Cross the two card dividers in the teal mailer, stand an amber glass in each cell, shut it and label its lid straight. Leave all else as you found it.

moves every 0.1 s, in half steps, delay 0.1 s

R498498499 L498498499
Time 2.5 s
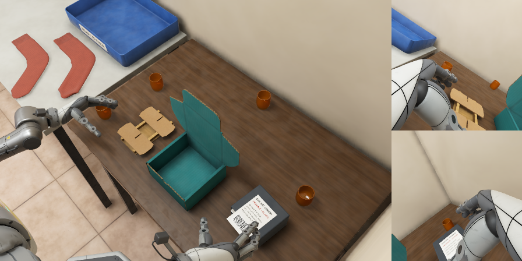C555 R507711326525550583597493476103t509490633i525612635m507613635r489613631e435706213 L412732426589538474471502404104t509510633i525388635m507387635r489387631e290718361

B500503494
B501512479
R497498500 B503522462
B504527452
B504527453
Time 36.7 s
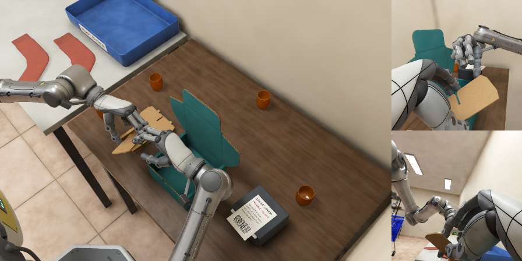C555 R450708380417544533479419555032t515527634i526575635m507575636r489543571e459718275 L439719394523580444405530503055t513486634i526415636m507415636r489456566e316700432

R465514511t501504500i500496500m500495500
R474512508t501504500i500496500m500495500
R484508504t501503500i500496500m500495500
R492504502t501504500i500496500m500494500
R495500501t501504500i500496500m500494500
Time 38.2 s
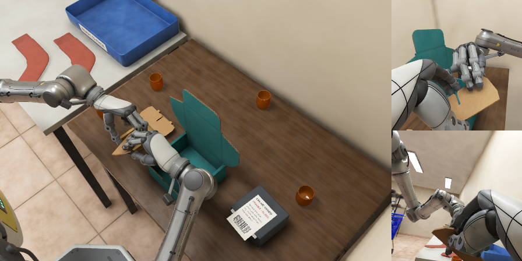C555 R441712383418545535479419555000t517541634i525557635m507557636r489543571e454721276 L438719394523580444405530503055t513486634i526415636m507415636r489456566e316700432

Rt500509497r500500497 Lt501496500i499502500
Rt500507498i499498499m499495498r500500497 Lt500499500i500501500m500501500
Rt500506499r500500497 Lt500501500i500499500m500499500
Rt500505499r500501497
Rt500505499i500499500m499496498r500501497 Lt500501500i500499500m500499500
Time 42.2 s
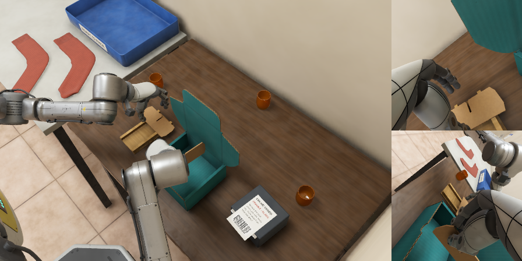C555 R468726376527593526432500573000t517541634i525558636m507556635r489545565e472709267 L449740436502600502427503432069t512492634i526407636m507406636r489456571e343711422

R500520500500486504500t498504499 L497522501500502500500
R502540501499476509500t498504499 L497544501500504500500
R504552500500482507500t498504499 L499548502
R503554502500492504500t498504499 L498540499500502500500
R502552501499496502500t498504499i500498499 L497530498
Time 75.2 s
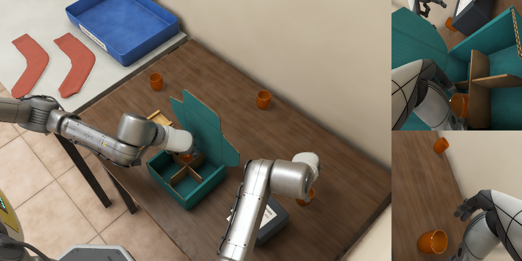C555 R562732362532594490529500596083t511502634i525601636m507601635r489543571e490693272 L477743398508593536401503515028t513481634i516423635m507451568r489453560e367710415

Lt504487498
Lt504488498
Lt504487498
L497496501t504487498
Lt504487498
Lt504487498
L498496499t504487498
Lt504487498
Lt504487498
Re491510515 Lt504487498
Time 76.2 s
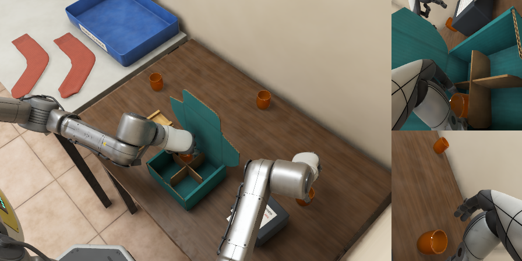C555 R562732362532594490529500596083t511502634i525601636m507601635r489543571e490693272 L477743398508593536401503515028t513481634i516423635m507451568r489453560e367709415

R497496501e474532535 Lt504487498
Re462546552 Lt504487498
Re457546558 Lt504487498
Re456538564 Lt504487498
Re457532570 Lt504487498
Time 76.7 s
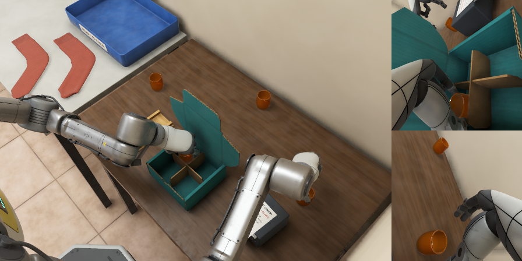C555 R562732362532594491528500596083t511502634i525601636m507601635r489543571e483701280 L477743398508593536401503515028t513481634i516423635m507451568r489453560e367709415

Re463524564 Lt504487498
Lt504487498
Lt504487498
Lt504487498
Lt504487498
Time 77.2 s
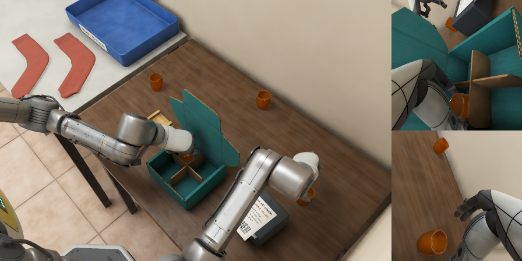C555 R562732363532594491528500596083t511502634i525601636m507601635r489543571e476707291 L477743398508593536401503515028t513481634i516423635m507451568r489453560e367709415

Lt504487498
Rt500499500m500499500 Lt504487498
Rt500497500i498503500m499488499 Lt504487498
Rt499493500i495507500m498462482 Lt504487498
Rt498491499i493510499m499454462 Lt504487498
Rt499492498i493507498m501465451 Lt504487498
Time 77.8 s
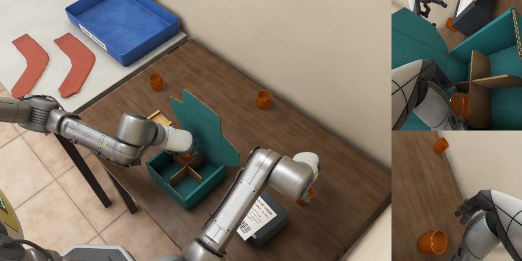C555 R562732363532594490529500596081t510499634i524603636m506592634r489543571e476707291 L477743398508593536401503515028t513481634i516423635m507451568r489453560e367709415

Lt504487498
Rm501496485 Lt504487498
Rt500499500m501499495 Lt504487498
Rm500500498 Lt504487498
Rm500500499 Lt504487498
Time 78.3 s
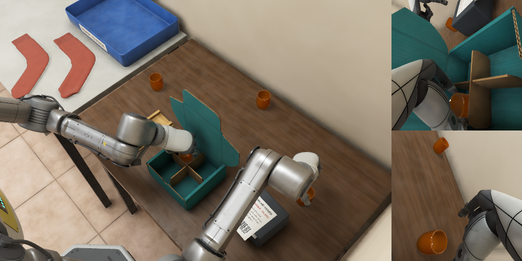C555 R562732363532594490529500596071t509490633i516607636m506547582r489543571e476707291 L477743398508593536401503515028t513481634i516423635m507451568r489453560e367709415

R498498499t501505501i500502500 Lt503490499i501510498
R497502498t501509501i500498500 Lt501497500i500503500
R497504498t502511501i500494500 L497496501t500501500i500499500
R498504499t502510500i500491500
R499504497t502510500i500491500 L497494501t500501500
R499504497t502510500i500490500 L497488501i500499500
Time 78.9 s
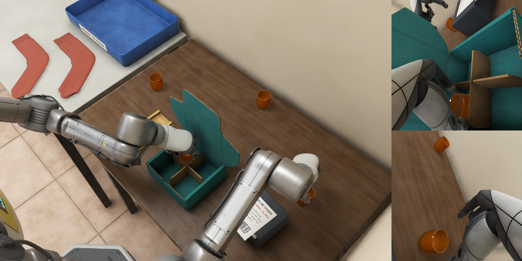C555 R562733362532594490529500596056t511502634i516601636m507547580r489543571e475707291 L477743398508593536401503515031t513483634i516421635m507451568r489453560e367709415

R498504496t502510500i500490500 L497478498t499503500i500497500
R498504496t502510500i500490500 L495462497t499506500i500491500m500501503r500502503
R499506497t502510500i500490500 L490446496t499508500i500489500m500502507r500503507
R498506499t502509500i500490499 L471432494500498500500t498510500i500488500m500502508r500503507
R498504499t501508500i500495499 L449430495500496500500t498510500i500489500m500501507r500501506
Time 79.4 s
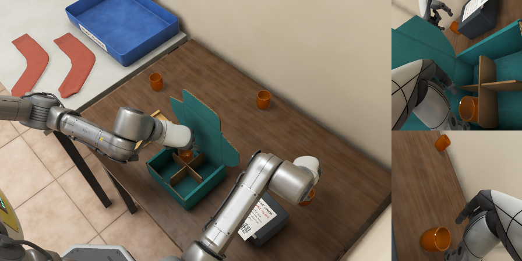C555 R563735361532594490529500596032t513518634i516585636m507547580r489543571e475707290 L476735397508593536401503515040t512489634i516413635m507452571r489455564e369708416

R497504498i500495500 L432454524500494500500t498509500i500490500m500500505r500500504
R498506496t500501500i500496500 L421482557499490502500t499505500r500500503
R498516499i500499500 L417496574499488502500t500501500m500500502e424494540
R497526501t500505499i500495499m500500499r500500499 L421500576501488503500t500499500
R497526501t500499500i500501500m500501500r500501500 L426502579501486503500
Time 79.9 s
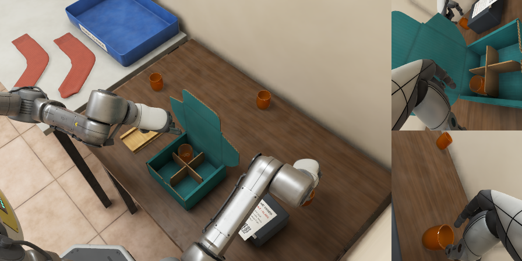C555 R563738361532594490529500596021t514525634i517577635m507547580r489543571e475708290 L459725406506593536400503509058t510500634i516400636m507453580r489456571e355707424

R497520498t500503500i500496500m500500499 L433502583499486502500
R497520498t500508499i501492499m500500497r500500497 L445504590499486502500
R498524499t500506499i500494499r500500497 L459506597499486502500
R498526499t500507499i501493499m500500497r500500497 L477510603499488502500
R498526496t500507499i501493499m500500497r500500497 L494510606501488503500
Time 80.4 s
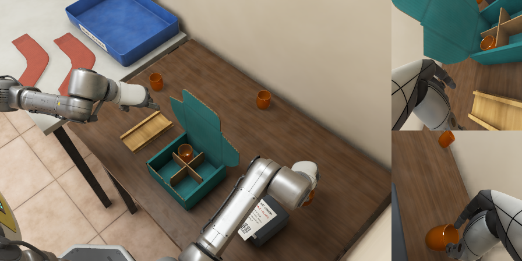C555 R563741361534594491529499596016t515528633i516574635m507547577r489544569e474708290 L442726430501594535400502496057t510499634i516399636m507453580r489456571e335703431

Rt500506499i501494499m500500497r500500497 L505512606501488503500
Rt500505499i501496499m500500497r500500497 L514512604500488500500
Rt500503500i501498500m500500497r500501497 L516512604500488500500
Rt500502500i501500500 L519510603502488501500
Rt500502500r500501500 L519510603502488501500
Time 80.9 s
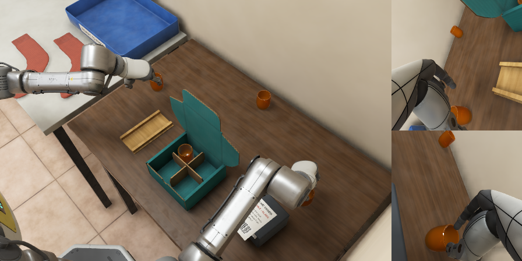C555 R563741361534594490529500596015t515528633i516571634m507547572r489544564e474708290 L442729460495594534401501485057t510499634i516399636m507453580r489456571e334697438

Rt500502500m500500501 L519510596500488500500
Rt500503500r500500502 L511506558e518482513
Rt500504500i500499501r500500501 L506502518
Ri500498501m500501500r500500499
Rm500501499
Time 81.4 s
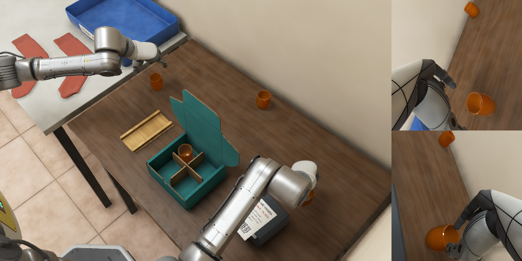C555 R563741361534594490529500596015t515527633i517571634m507547572r489545565e474708290 L445732479492594533403500477057t510499634i516399635m507453580r489456571e339692442

Ri501499500
Rt500502500i501501500m500500501r500500501
Ri500501500m500499502r500500502 L504500498
Rt500500501i500502501m500499503r500499503 L507500497
Ri500502501m500500503r500499503 L507500497
Ri500503501m500500503r500499503
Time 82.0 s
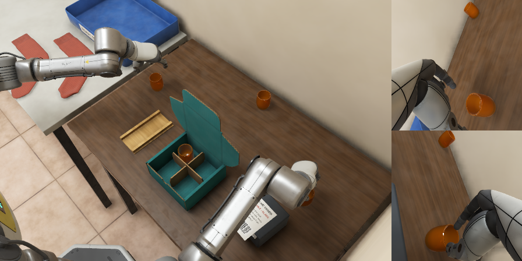C555 R563741361534594490529500596015t515528633i516571634m507547573r489545565e474708290 L446732479493594533403500477057t510499634i516399635m507453580r489456571e340692442

Rm500500503
Rt500499500r500500502
Rm500500502
hold
Rr500500501
R499520495m499500501
R499512495
R498494496e499500506
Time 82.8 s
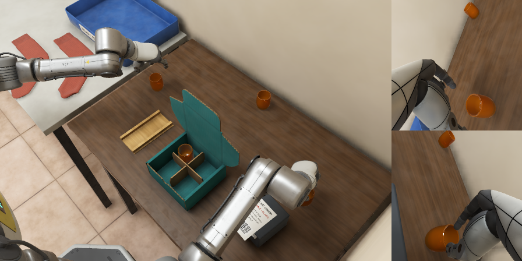C555 R563741361534594490528500596015t515527633i516571634m507546578r489544570e474708290 L446732479492594533403500477057t510499634i516399635m507453580r489456571e340692441

R494470494i500503501
R475444487500496500500
R446428477500492500500t500499500i500502500m500501502r500500501
R425434469500488500500i500501500
R418444466500486500500m500500501
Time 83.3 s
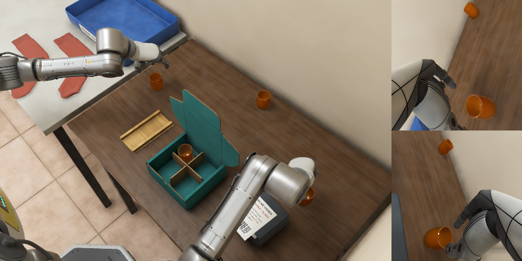C555 R558731359533594491526500597018t515527634i517575635m506547579r489544570e473710287 L447732479492594533403500477057t510499634i516399635m507453580r489456571e339692442

R416450465500486500500
R415452467499486502500t500499501e478516468
R412452467499484502500e479514473
R409454473499484502500
R407462488499484502500
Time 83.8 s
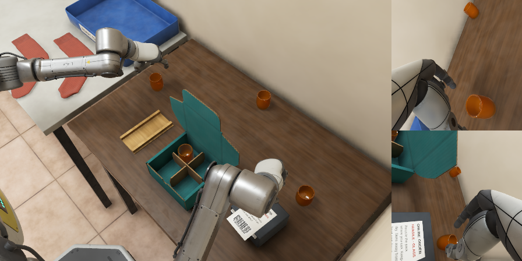C555 R535717350535594496512499599019t514525634i517576635m507547580r489544571e465715275 L446732479492594533403500477057t510499634i516399635m507453580r489456571e340693442

R403472506498484503500
R409488531498486503500
R417502552499488502500e474514535
R427514570501490503500
R436522578501492503500
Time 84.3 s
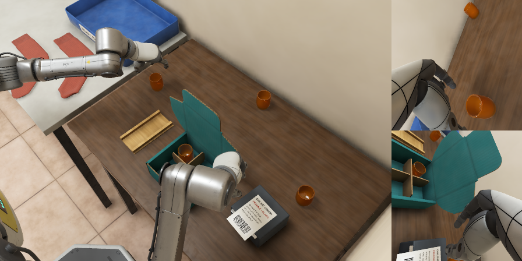C555 R511712355535594500499500600019t514525635i517576635m507547580r489544571e458719276 L446732479492594533403500477057t510499634i516399635m507453580r489456571e340692442

R442528579500494500500
R447530580500494500500
R446528582502492501500e488502542
R449526576502492501500e503496530
R466518547e506496518
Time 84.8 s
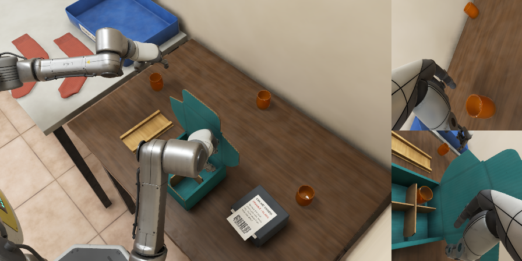C555 R495719378534594502493501600019t514525635i517576635m507547580r489544571e453721288 L446732479492594533403500477057t510499634i516399635m507453580r489456571e340692442

R488506516e501498505
hold
hold
R500498496
hold
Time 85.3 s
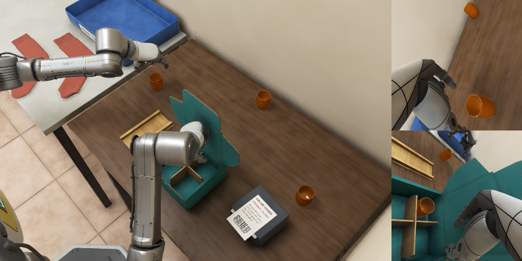C555 R491722384534594503491500600019t514525635i517576635m507547580r489544571e453720290 L446732479492594533403500477057t510499634i516399635m507453580r489456571e340692442

L498498499
L497496498
hold
hold
hold
R487492468500502500500t500498500i500503500 L505520496t500498500i500503500
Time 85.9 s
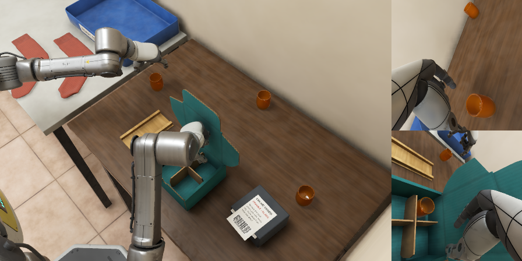C555 R491722384534594503491500600019t514525635i517576635m507547580r489544571e453720290 L446732479492594533403500477057t510499634i516399635m507453580r489456571e339692442

R481486439500504500500t499494500i500506500 L508538495t501495500i500506500
R510488422500506500500t499491500i500509500 L506540494t501492500i500509500
R547494419500510500500t498490499i499510500 L503536495t502490500i500510500
R565498420500512500500t498489499i499510500 L499532497t502490500i500510500
R569500422500512500500t498489500i500511500e514494450 L499522497t502490500i500510500
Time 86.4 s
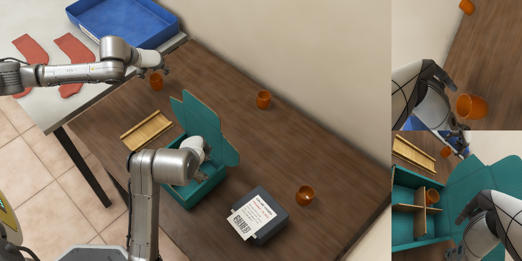C555 R493720369534594502496500600033t513517634i516585636m506547580r489544571e452721279 L447741478492594533403500477044t512491634i516409636m507453580r489456571e341696439

R573500427498512499500t498489500i500511500e514492457 L499512497t501490500i500511500
R577502432498512499500t498492500i500509500 L498506499t501492500i500505500
R584506446500514500500 Lt501493500i500501500
R590510464500514500500 Lt500500499i501505499
R597514484498514499500 Lt499497499i501511498m500500497r500500497
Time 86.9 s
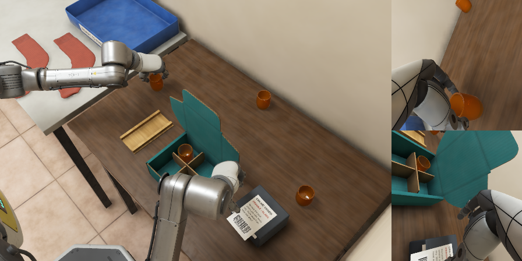C555 R514721351534594498507500600055t511502634i516601636m506547580r489544571e457719267 L447744478492594533403500477027t514480634i516419636m507453580r489456571e341697437

R599518502499514497500 Lt500492498i502515497
R596520519501512498500e538482542 L498500499t500490499i501512498m500500496r500500497
R592520530501512498500 Lt501486498i501513498m500500497r500500497
R589522538499512497500 Lt501486498i501512498m500500497r500500497
R589522538499512497500 Lt501487498m500500497r500500497
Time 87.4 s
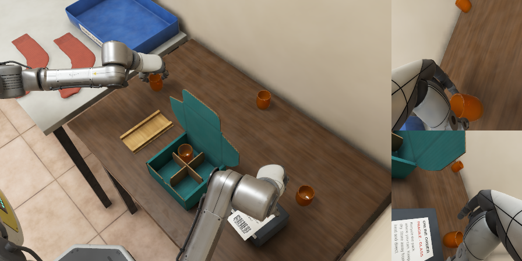C555 R541726352533594493519500598056t511502634i516601636m506547580r489544571e468713273 L447744478492594533403500477027t513481634i516423635m507453576r489456567e341697437

R591522539501512498500 Lt501487498m500500497r500499497
R583520537502510497500 Lt501487498m500500497r500499497
R549512523500506496500 Lt501487498m500500497r500499497
R514502508 Lt501487498m500500497
Lt501488498m500499498r500499498
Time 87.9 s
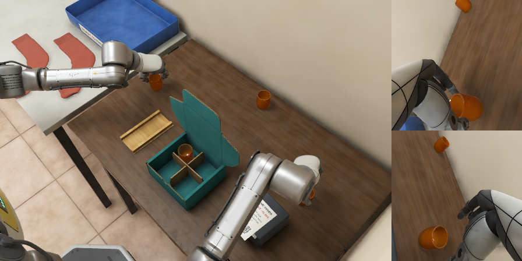C555 R563732360532594490529500596056t511502634i516601636m506547580r489544571e478705286 L448744478492594533403500477027t513481634i516423635m507453571r489455562e341697437

Lt501487498m500499498r500498499
Lt501487498m500499499
R499498502 Lt501487498m500499499
R499510502t500502500i500498500 L498496499t501487498
R497528501t501506500i500494500 L498490499t501488498
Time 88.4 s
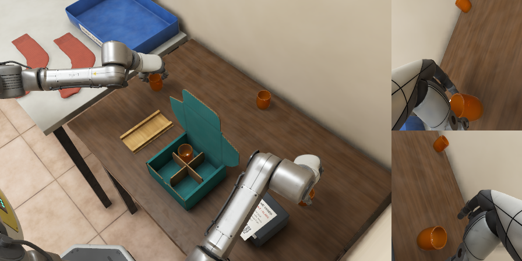C555 R563732361533594490529500596056t511502634i516601636m506547580r489544571e478705286 L447744478492594533403500477027t513481634i516423635m507452568r489453560e341697437

R497540501t501509500i500491500 L498472499t501487498
R498540499t501510500i500490500 L498450499t501487498
R497532498t501510500i500490500 L497440477t501487498
R497524498t501510500i500490500 L493438442500502500500t501487498
R498516499t501509500i500489500 L489442418500504500500t501487498
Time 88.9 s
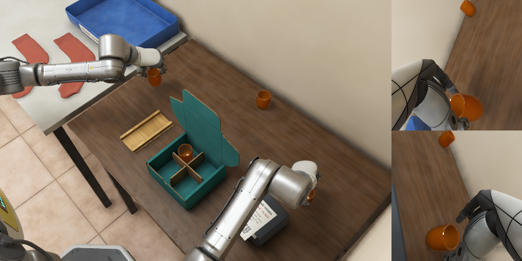C555 R563741361533594490529500596040t512512634i516590636m506547580r489544571e476707287 L447737478492594533403500477028t513481634i516423635m507451568r489453560e340695440

R498508499t501508500i500495500 L487450406500504500500t501487498
R498504499t499495500i500494500 L487458398499504502500t501487498
Rt500499499i501494499 L487462398499506502500t501487498
Rt500505499i501490498m500500497r500500498 L487462398499506502500t501487498
Rt501512498i502488497r500500497 L488460397499504502500t501487498
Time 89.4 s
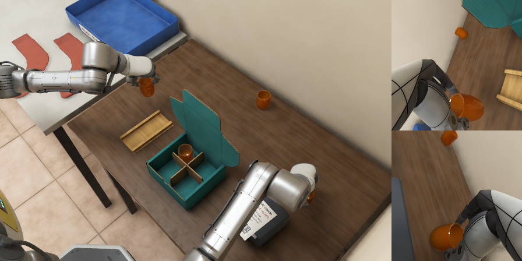C555 R563745361533594490529500596029t513517634i516579636m507547580r489544571e475708287 L444723452494594534402501482028t513481634i516423635m507451568r489453560e338698437

Rt500512499i501489498m500500496r500500497 L492462394499504502500t501487498e531510488
Rt501514498i501488498m500500497r500500497 L496466395499506502500t501487498
Rt501514498m500500497r500500497 L504472394500506500500t501487498
Rt501513498m500500497r500500497 L516484393499506502500t501487498
Rt501513498m500500497r500501497 L529496396499506502500t501487498
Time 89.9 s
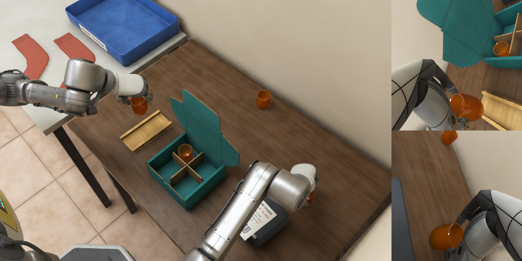C555 R563745361533594490529500596027t513519634i516577635m507547574r489544566e475708287 L443714424496594534401501486028t513481634i516423635m507451568r489453560e345702432

Rt501513498i502487497m500500497r500501497 L542508401500506500500t501487498
Rt501513498m500500497r500501497 L549518408500506500500t501487498
Rt501513498m500501497 L556524412499506502500t501487498
Rt501513498r500501498 L558530416t501487498
Rt501513498m500501498 L560530417498506499500t501487498e561506453
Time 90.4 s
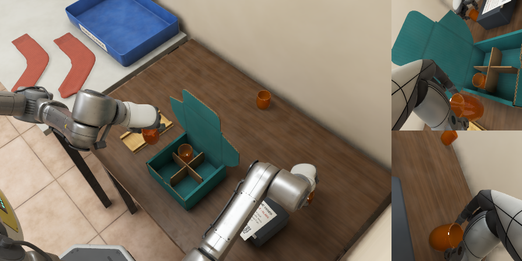C555 R563745361533594490529500596027t513519634i517577635m507547570r489545562e475708287 L453716400497594535400500491028t513481634i516423635m507451568r489453560e365707420

Rt501513498m500501499r500501499 L545522438t501487498e543500468
Rt501513498 L520510470t501487498e520500486
Rt501513498 Lt501487498
Lt501487498
Lt501487498
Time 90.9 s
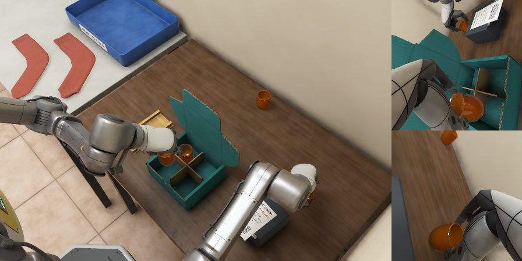C555 R563745361533594490529500596028t513519634i517577635m507549568r489546560e475708287 L465722385497594534400499494028t513481634i516423635m507451568r489453560e374708412

Lt501487498
hold
R495498501 L496498502
hold
hold
R497498501
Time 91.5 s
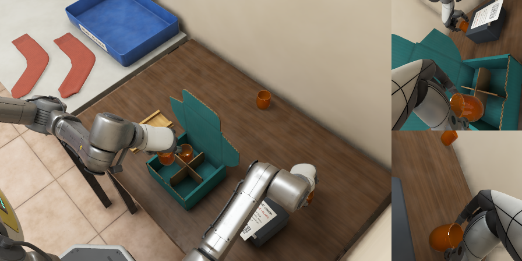C555 R563745361533594490529500596028t513518634i517577635m507549568r489546560e475708287 L465722385498594534400500494028t513481634i516423635m507451568r489453560e374708412

hold
L496500500
L496518500
L496536500
L496552500
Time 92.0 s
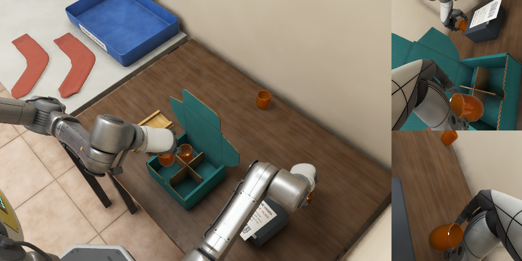C555 R563745361533594490529500596028t513518634i517577635m507549568r489546560e475708287 L464724385498594534400500494028t513481634i516423635m507451568r489453560e373709412

L496560500
L497560501
L497556501
L497544501
L496528500
